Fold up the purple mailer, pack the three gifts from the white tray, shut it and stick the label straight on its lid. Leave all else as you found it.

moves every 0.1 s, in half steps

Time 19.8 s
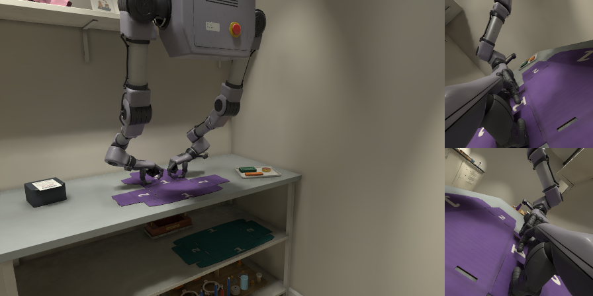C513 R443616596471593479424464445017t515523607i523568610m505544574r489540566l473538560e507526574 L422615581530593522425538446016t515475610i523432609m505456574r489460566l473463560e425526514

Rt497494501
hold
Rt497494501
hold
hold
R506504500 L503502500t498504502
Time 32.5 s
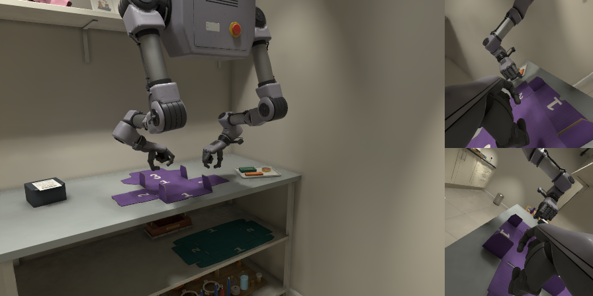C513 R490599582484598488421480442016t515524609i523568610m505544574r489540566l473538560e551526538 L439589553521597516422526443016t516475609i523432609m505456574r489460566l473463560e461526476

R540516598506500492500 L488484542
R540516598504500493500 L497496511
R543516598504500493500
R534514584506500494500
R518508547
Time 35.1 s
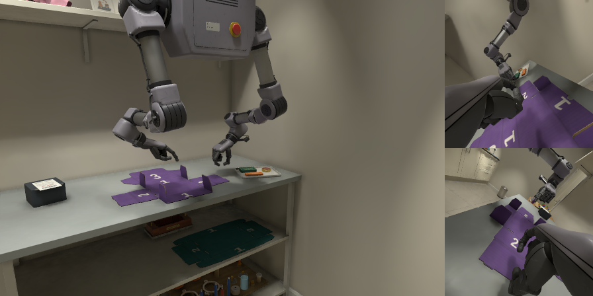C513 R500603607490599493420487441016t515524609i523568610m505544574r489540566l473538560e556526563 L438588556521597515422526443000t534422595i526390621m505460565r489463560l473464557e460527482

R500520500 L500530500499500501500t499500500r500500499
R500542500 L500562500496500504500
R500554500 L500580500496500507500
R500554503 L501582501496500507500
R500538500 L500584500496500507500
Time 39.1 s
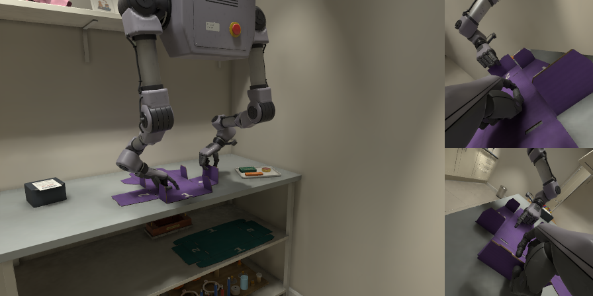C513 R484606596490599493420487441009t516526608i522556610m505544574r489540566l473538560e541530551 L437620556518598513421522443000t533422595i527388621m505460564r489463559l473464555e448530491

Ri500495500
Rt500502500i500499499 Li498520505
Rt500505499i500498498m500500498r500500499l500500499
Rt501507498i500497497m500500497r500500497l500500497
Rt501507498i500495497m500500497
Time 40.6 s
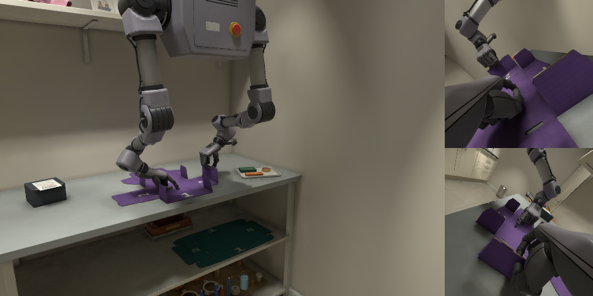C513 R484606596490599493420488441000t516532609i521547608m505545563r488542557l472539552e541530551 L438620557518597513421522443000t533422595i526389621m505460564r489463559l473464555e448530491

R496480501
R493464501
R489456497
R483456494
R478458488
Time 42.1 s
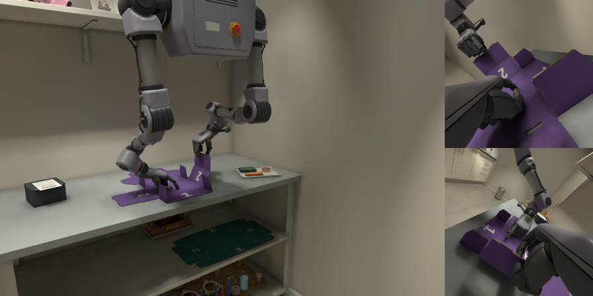C513 R476589591490599493420488441000t516533609i521547608m505545563r488543556l472541551e536529542 L437620557518598513421522443000t533422595i526390621m505460564r489463559l473464555e448530491

hold
R500500500t500508497
Rt500504502i500501504 Li498522506
Rt499489513i502521517m500499503r500499502l500499500 Li498523506
R500500500t498468516i504545518m500500506r500499505l500498503 Li498522506
Rt497460510i504550509m500498508r500497507l501497505
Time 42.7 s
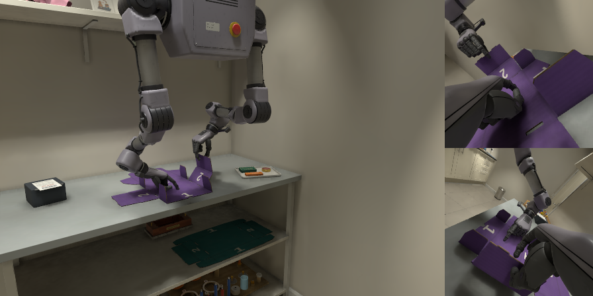C513 R476589591490599493420488441022t515520622i523571626m505544566r488542558l472539552e536529542 L437620557518597513421522443000t533422595i526390621m505460564r489463559l473464555e448530491

Rt500471502i503533499m500499508r500498508l500498507
Rt502484497i502515496
Rl500500503
Rt501496499 Li498522505
hold
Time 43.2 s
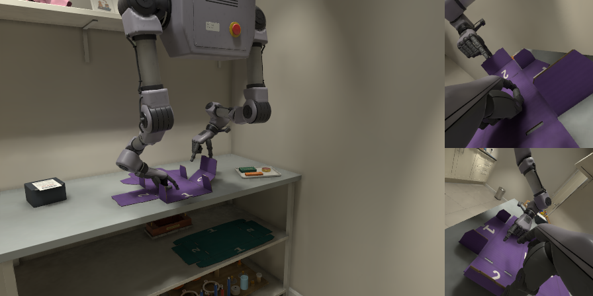C513 R476589591490599493420488441069t515488623i525601626m505543574r489540566l473537559e536529542 L437620557518597513421522443000t533422595i526390622m505460564r489463559l473464555e448530491

R496488501t500508501i500499500
R487464507t500512502i500495500
R469464522499500501500t500511501i500493500
R444496540496500504500t500509500i500495498
R427520551496500507500t500509500i500497498 Li498521504
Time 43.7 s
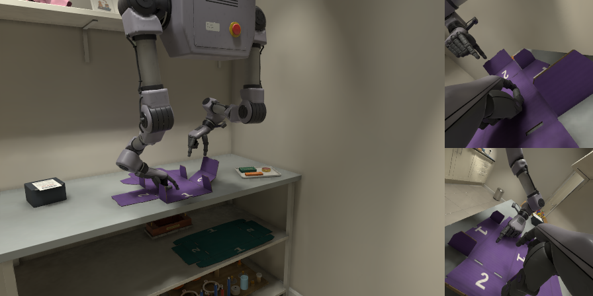C513 R469584595489599491420486441051t515501625i525591627m505543574r489540566l473537559e530530547 L438620557518597513421522443000t533422595i526390622m505460564r489463559l473464555e448530491

R420526556496500507500t500510500i500496499
R424530551496500507500t499511500i499493500
R434538544497500506500t499510500i499491500
R454548533t500509500i499490500
R479554515500500503500t500508500i499490500
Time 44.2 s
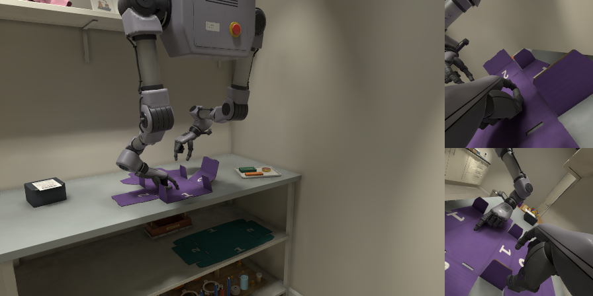C513 R450594608484598488421480442031t515516625i524581626m505543574r489540566l473537559e514529565 L437620557518597513421522443000t533422595i526390621m505460564r489463559l473464555e449530491

R497554503t500507500i499489500
R504552501500502500500t500497500i500498500 Li498522505
R504534501t500503499i499493499m500500499r500500499l500500499
R504516501t500501500i500498500m500500501r500500501l500500501
Rt500504500i499496500r500500501l500500501
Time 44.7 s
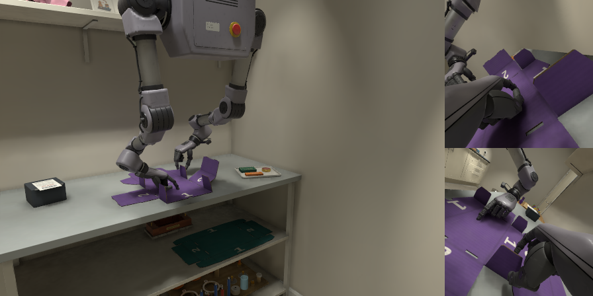C513 R450605609483598487421479443020t515522624i523570625m505543574r489540566l473537559e512528570 L438620557518597513421522443000t533422595i526390621m505460564r489463559l473464555e448530491

R501500499t500502500i500498500m500500501r500500501
Rt500508498i499492498m500500498r500500498l500500498 Li498522506
Rt500501500i500499500m500500499r500500499l500500499
Rt501504499i500497499 Li498522506
Rt500498501i500503501m500500501r500500501l500500501
Li498521505
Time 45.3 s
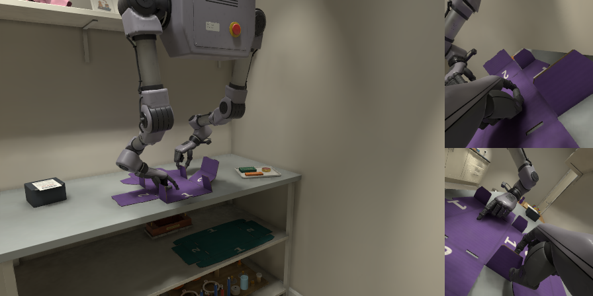C513 R450605609483598488421479442014t515526624i522566625m505543574r489540566l473537559e512528570 L437620557518597513421522443000t533422595i526390622m505460564r489463559l473464555e448530491

Rt500501501i500499501
Rt500505500i500496500
Rt500506500i499495500
Rt500505500i500495500 Li498520505
Rt500504500i500495500
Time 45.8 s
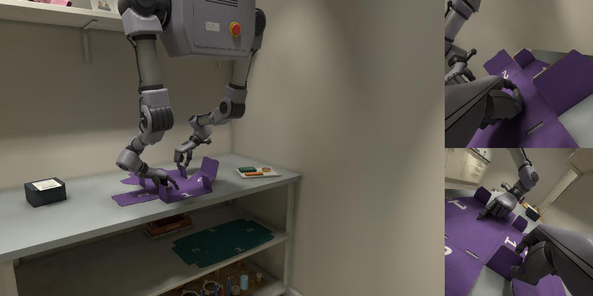C513 R450605609483598488421479443006t515532625i522561626m505543574r489540566l473537559e512528570 L437620557518597513421522443000t533422595i526390622m505460564r489463559l473464555e448530491

Rt500504500i500495500
Rt500505500i500494500 Li498520504
Rt500505500i500494500
Rt500505500i500494500
Rt500505500i500495500
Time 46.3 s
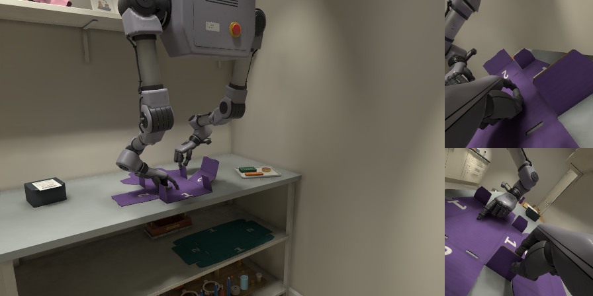C513 R450605609483598488421479443000t515537625i521554627m505543574r489540566l473537559e512528570 L437620557518597513421522443000t533422595i526390621m505460564r489463559l473464555e448530491

Rt500502499
Rt500507497i499492496m500500499r500500499l500500499
Rt501513495i499489495m500500497r500500497l500500497
Rt502517494i499490495 Li498520505
Rt502516495i499492496m500500497r500500497l500500497
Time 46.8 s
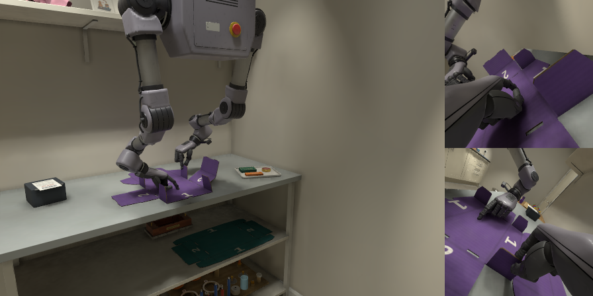C513 R451605609484598488421480443000t514535625i521548625m505543572r489540563l473537557e512528570 L438620557518597513421522443000t533422595i526390621m505460564r489463559l473464555e448530491

Ri499494497m500500497r500500497l500500498
R499494490503498503500t502515495i500495497m500500497r500500497l500500498
R499484479506496506500i500495497m500500497r500500497l500500498
R507478470507498507500m500500497r500501497l500501498
R517478466508500509500t503515495i500496497m500500497r500501497l500501498
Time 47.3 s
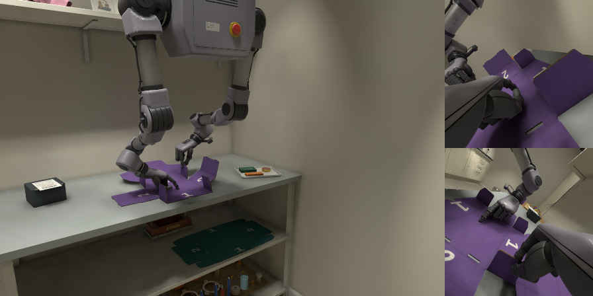C513 R452602605480598493422480441000t513534625i520548625m505544567r488541558l473538553e515529564 L437620557518597513421522443000t533422595i526390621m505460564r489463559l473464555e448530491

R526482461508500509500i500496498m500500497l500501498
R530488457508498509500
R533498457508498509500t504513496m500501498r500501499l500501499
R534506455510500510500i499492496
R533514454510500507500t503510497i499491496r500501499l500501499
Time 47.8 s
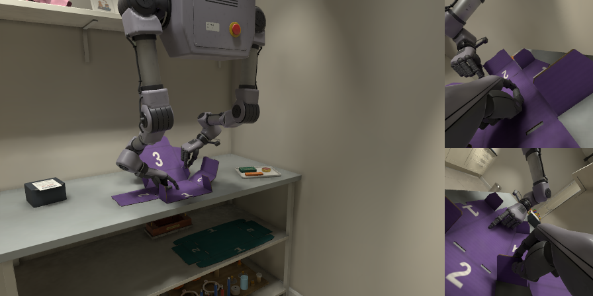C513 R459600596472596503424479439000t514539624i521553626m505545563r488542556l472539551e525530549 L437620557518597513421522443000t533422595i526390621m505460564r489463559l473464555e448530491

R533522454510498507500i499490496m500501499r500501499 Li498520506
R529526461510498507500
R526530466508500506500
R517526478504500504500 Li498520505
R512520483503500503500 Li498520505
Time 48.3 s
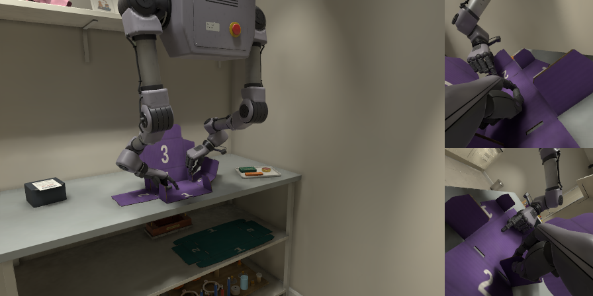C513 R465606588467594510425480437000t514539623i521553626m505545563r488543556l472540551e532529540 L437620557518597513421522443000t533422595i526390622m505460564r489463559l473464555e448530491

R506512492
R503508494 Li498519505
hold
Li498518504
hold
R500502497
R494492506496498496500 Li498519505
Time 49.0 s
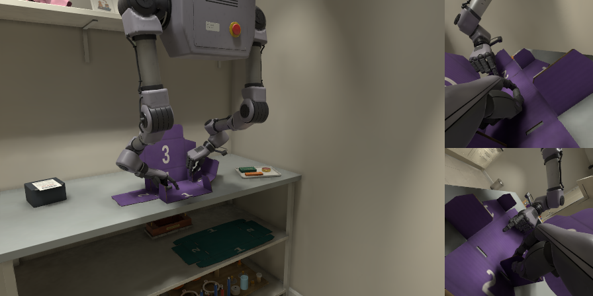C513 R465607588466594511425480437000t515539623i521553626m505545563r488543556l472540551e533529539 L437620557518598513421522443000t533422595i527389621m505460564r489463559l473464555e448530491

R486478517492498494500
R478472527490500493500
R478476529489500491500 Li498520505
R484484521
hold
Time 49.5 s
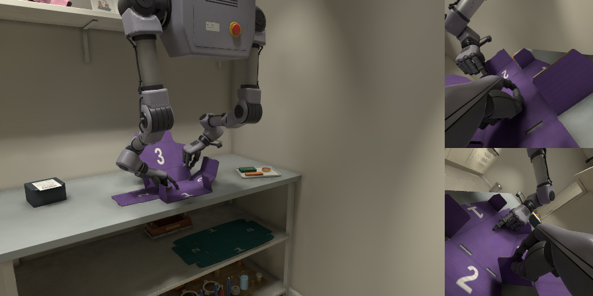C513 R460601594472596503424480438000t515538624i521552626m505545563r488543556l472540551e527530546 L437620557518598513421522443000t533422595i527389621m505460564r489463559l473464555e448530491

R500500497499500499500
hold
R501500499
hold
Rt501506498i499494497 Li498520505
R501498499t500501500i500499500
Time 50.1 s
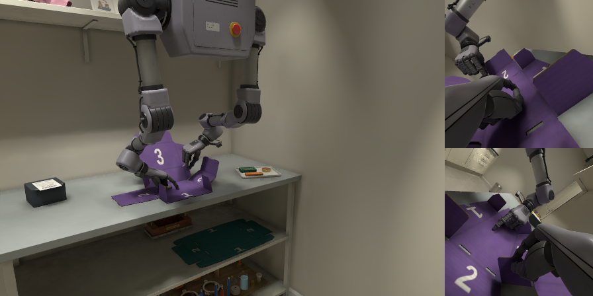C513 R460601594472596503424480438000t515538624i521552626m505545563r488543556l472540551e527530546 L437620557518598513421522443000t533422595i527389621m505460564r489463559l473464555e448530491

R501494499t500499500i500501500
R501490499 Li498521505
R503484497i500501500
R503474494t500499500i500501500
R510464487t500496500i500506500m500499502r500499502l500499502
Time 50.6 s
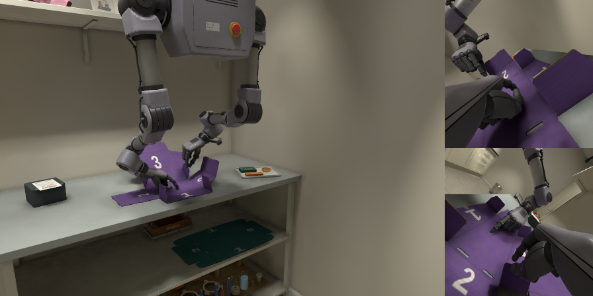C513 R461597594472596503424480438000t515536624i521554626m505545563r488543556l472540551e528530544 L437620557518598513421522443000t533422595i526390621m505460564r489463559l473464555e448530491

R520456475t500492500i501509500m500498506r500499505l500499504
R532462455497500500500t500490500i501511500m500498507r500499505l500498506 L500512494
R546480433492500494500t500491500i501509500m500499507r500499505l500499505 L501500496
R556498420487498490500t500495500m500500506r500499505l500499504 L501488499
R559504414486498491500i500503500r500499504 L496482504
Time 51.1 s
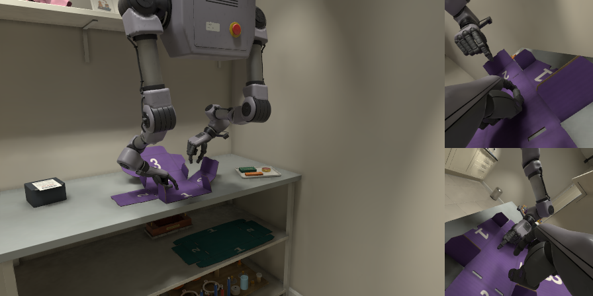C513 R471590580476597498423480439015t515525624i522567626m505543572r489541563l473538558e535527530 L438619557517598512421520442000t533422595i526398624m505460564r489463559l473464555e451530490

R558508413486500491500r500499503l500500502 L484482515
R555514419486500489500 L473490535499498504500i500503500
R545526434489500491500 L467500541499496501500i501490498
R526546461493500496500 L477514525i502484497
R511558486 L493526504i501486497
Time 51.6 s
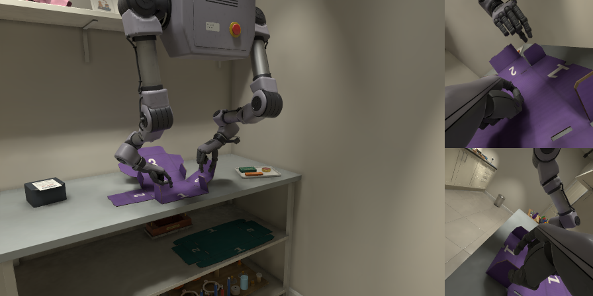C513 R484596560483598488422479441016t515524624i522568626m505543574r489540566l473538560e542521519 L432618563514598510422518440000t533422595i525399624m505460564r489463559l473464555e447530496

R507556501 L499528499i501495499
R506542506 L497526497i500496498
R506522506 L501522496
R504506501
Li500502501
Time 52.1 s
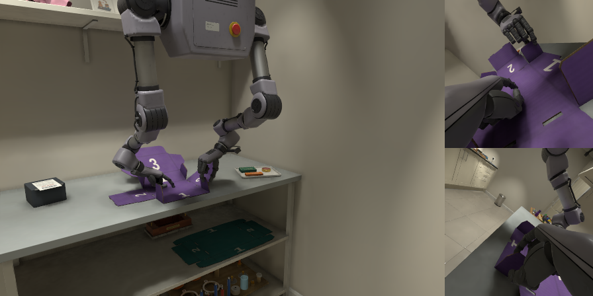C513 R484605561483598488422479441016t515524624i522568626m505543574r489540566l473538560e542523523 L431621563517598512422520441000t533422595i527384618m505460564r489463559l473464555e443530497

hold
Li500505503
hold
Li499508504
Li499509504
Li499510505
R503500500 Li499511505
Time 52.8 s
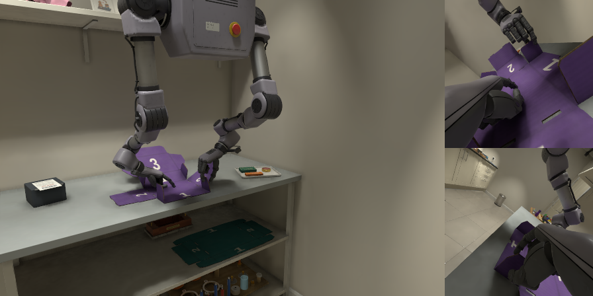C513 R485605561483598488422479441016t515524624i522568626m505543574r489540566l473538560e542523523 L431621563517598512422520441000t533422595i527383618m505460564r489463559l473464555e443530497

Li499512505
Rt500501500i500498500 Li499513505
Rt500504500i500495500 Li499514506
Rt500505500i499495500 Li498515506
Ri499494500 Li498516506
Rt500504500i499494500 Li498518506
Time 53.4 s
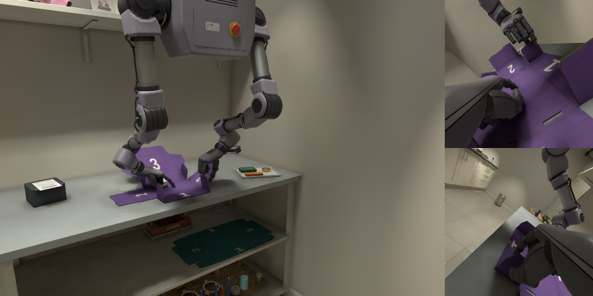C513 R485605561483598488422479441009t515529624i522563626m505543574r489540566l473538560e543523523 L431621564517598512422521441000t533422595i527385620m505460564r489463559l473464555e443530497

Rt500504500i500494500 Li498519506
Rt500504500i499494500
Rt500504500i499494500 Li498519506
Rt500504500i499493499
Rt500504500
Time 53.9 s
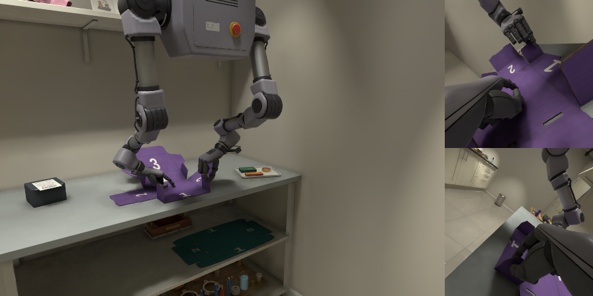C513 R485605561483598488422479441000t515535624i521553626m505543574r489540566l473538560e543523523 L431621564518598512422521441000t533422595i527386620m505460564r489463559l473464555e443530497

Rt500504500 Li498519506
Rt500502499i500498499 Li498520506
Rt500506498i499493497m500500499r500500499l500500499
Rt501510496i499488495m500500497r500500497l500500497 Li498521506
Rt501512496i499487495
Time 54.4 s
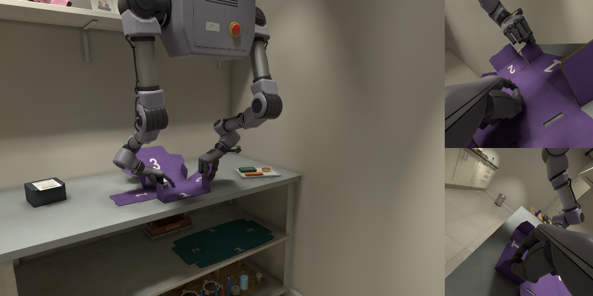C513 R485605561483598488422479441000t515537624i521550625m505543572r489540564l473538558e543523523 L431621564518598513422522441000t533422595i527387620m505460564r489463559l473464555e443530497

Ri499488495m500500497r500500497l500500498
R487492504t501510497i499489496m500500497r500500497l500500498 Li498522506
R473484512500504500500i499490496m500500497l500500498
R469480522t501510497m500500497r500500497l500500498 Li498522505
R474482531t500510497i499491496m500500497l500501498
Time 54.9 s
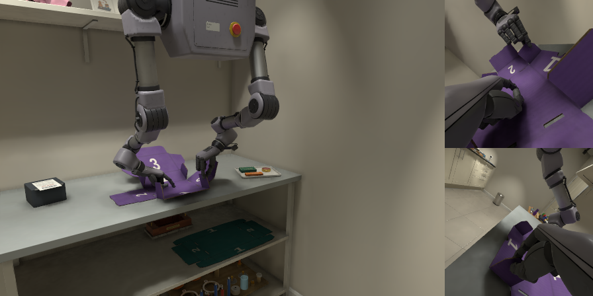C513 R481602563483598488421479443000t516536624i521549625m505543567r489540559l473538554e539523523 L432620564518598513422522441000t533422595i527388621m505460564r489463559l473464555e443530497

R473484541m500500497r500501497l500501498 Li498523505
R471488545
R471496545m500501498l500501498 Li498523505
R470504543m500501498r500501499
R470512543t499509497i499492496
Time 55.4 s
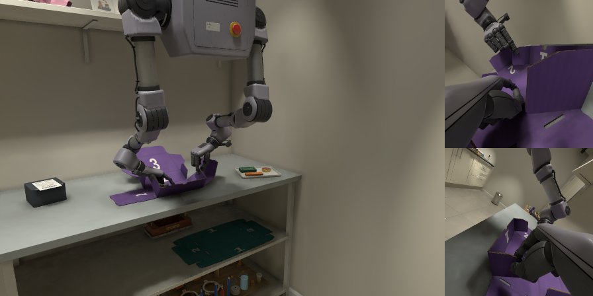C513 R474601574483598488421479443000t516537624i521550625m505544563r488541557l472539552e535527531 L432620564518598513422522441000t533422595i527389621m505460564r489463559l473464555e443530497

R470520541m500501499r500501499l500501499
R476522532 Li498523506
R481524527
R487520518 Li498524506
R491516514
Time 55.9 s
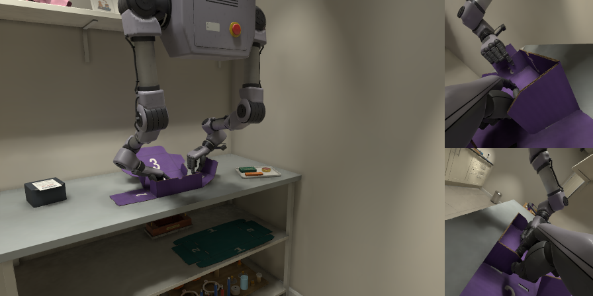C513 R469606581483598488421479443000t515537624i521550625m505545563r488542556l472540551e530529541 L432620564518598513422522441000t533422595i527389621m505460564r489463559l473464555e443530497

R494510508
hold
hold
L496490493i498525505
L497460494
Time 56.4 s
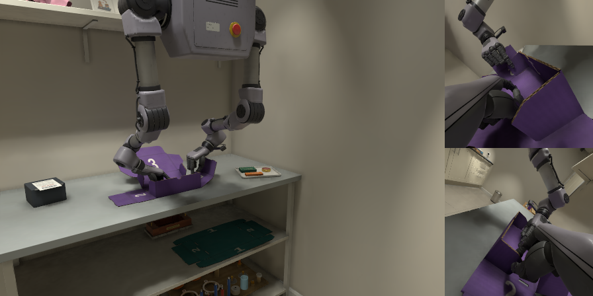C513 R468607582483598488421479443000t515538624i521551625m505545563r488542556l472540551e529530542 L431618564517598512422520441000t533422595i525404625m505460564r489463559l473464555e444530496

L496434499i498520503
L493418504499502504500i501492499
L480414500501504499500i502480496
L465426490504502493500i502480496
L442468467512502483500i501488497
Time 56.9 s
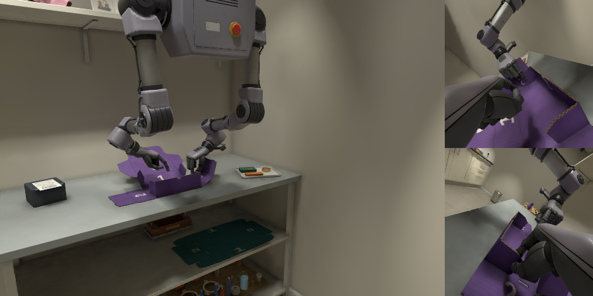C513 R468607582483598488421479443000t515538624i521551625m505545563r488542556l472540551e529530542 L426598562518597514422523442000t533422595i526393622m505460564r489463559l473464555e448530490

L428506450517502478500
L447514463512500483500i500498499
L480506486
hold
hold
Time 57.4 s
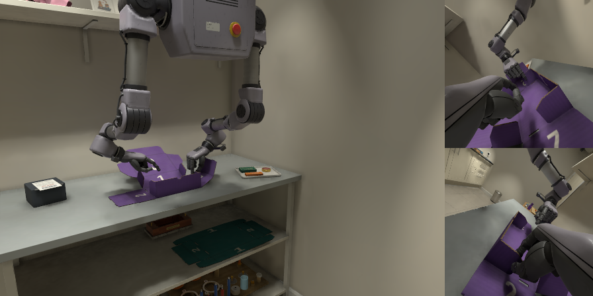C513 R468607582483598488421479443000t515538624i521551625m505545563r488542556l472540551e529529542 L418600556528594520424534445000t533422595i526390621m505460564r489463559l473464555e432530482

hold
hold
hold
Lt503498499i501495498m500501504
Lt514492497i502484491m500498530r501502516l500501504
Lt520485491i502478487m500460560r499482551l500497526
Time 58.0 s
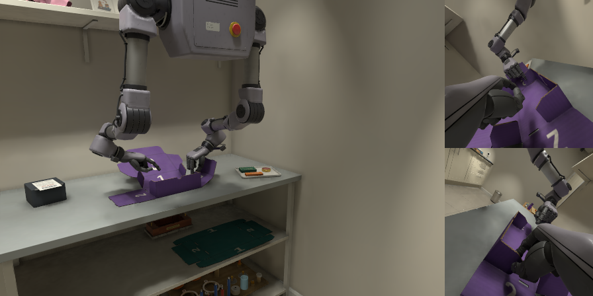C513 R468607582483598488421479443000t515538624i521551625m505545563r488542556l472540551e529529542 L418600556528594520424534445000t538419594i527383618m505462574r489464563l473465556e432530482

Lt517480484i503478484m500401542r495429557l493464549
Lt510483483i502486488m500396507r491395521l485424533
Lt499489489r492419491l484422503
Lt500496495i501495495l489451481
Lt498498498i501496495m500491491r499491492
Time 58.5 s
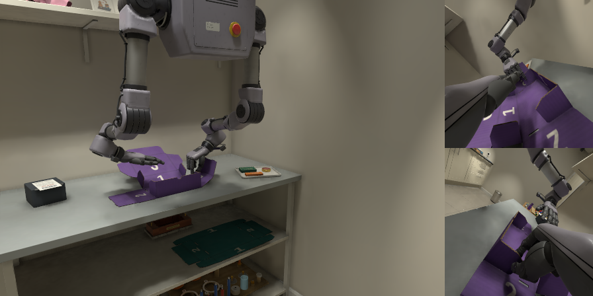C513 R468607582483598488421479443000t515538624i521551625m505545563r488542556l472540551e529529542 L418600556528594520424534445026t556397576i530359600m505353608r481362605l457384592e432530482

Lt505501498i499505505m500506505r501505504l500501501
Lt507505497i498513512m500513510r501511508l501503504
Lt508506498i498513511r501510508
Lt529518496i499506505m500509506r501506504
Lt537525493m500506503
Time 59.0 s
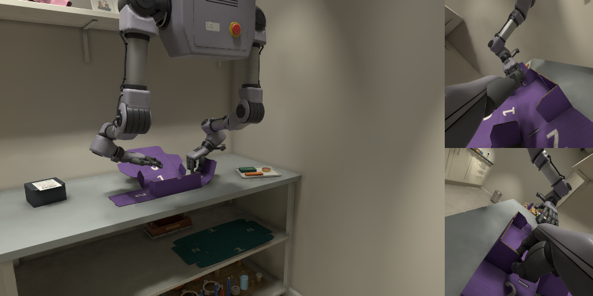C513 R468607582483598488421479443000t515538624i521551625m505545563r488542556l472540551e529530542 L418600556528594520424534445020t570405572i528375614m505364617r482372612l457383592e432530482

Lt535527491
Lt528532488
Lt522535485
Lt516534485
Lt510531486
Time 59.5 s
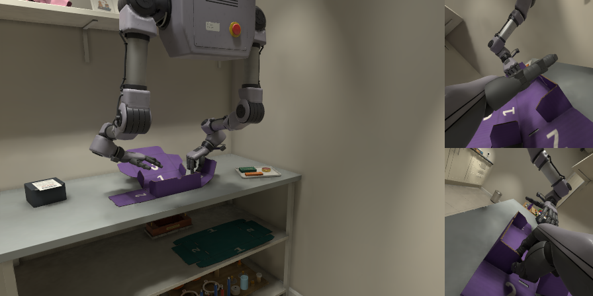C513 R468607582483598488421479443000t515538624i521551625m505545563r488542556l472540551e529530542 L418600556528594520424534445069t617455554i528373613m505368618r482373613l457384592e432530482

Lt506526487
Lt503524488
Lt500525488
L500502503t499520490
L494508517504498496500
